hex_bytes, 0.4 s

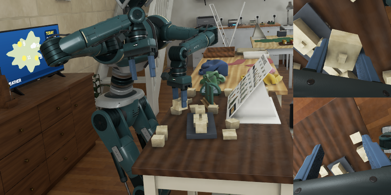R -29 232 1172, 7 96 -26, -86 19 48, 66. L 110 399 1358, 0 100 0, -53 0 85, 44. Base. Camera 522, -2 26 97, 100 7 0

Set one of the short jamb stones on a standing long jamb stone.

80080080080080080067576C6B47F17FB7FF46CADB800800800
